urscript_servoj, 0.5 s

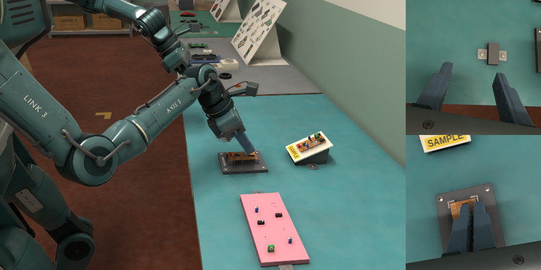R joints 30 1 -36 83 -5 -81 -137, 570 -64 56, 55 -7 -83, -13 -99 0, 4. L joints 63 53 -82 116 -140 62 56, 502 170 133, 57 -17 -81, -28 -96 1, 50. Torso joints 451. Base. Camera 279 -791 494, 21 86 -46, 97 -23 1
servoj([0.5161, 0.0145, -0.6288, 1.4404, -0.0907, -1.4195, -2.3842]) # right
rq_move(246) # right
servoj([1.0941, 0.9167, -1.4288, 2.0256, -2.4459, 1.0759, 0.9802]) # left
rq_move(139) # left
set_torso([0.451])
set_base([0.000, 0.000, 0.0000])

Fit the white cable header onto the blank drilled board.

servoj([0.5099, 0.0153, -0.6331, 1.4217, -0.0922, -1.3927, -2.3779]) # right
rq_move(255) # right
servoj([1.0938, 0.9171, -1.4288, 2.0254, -2.4455, 1.0750, 0.9798]) # left
set_base([0.000, 0.000, -0.0001])
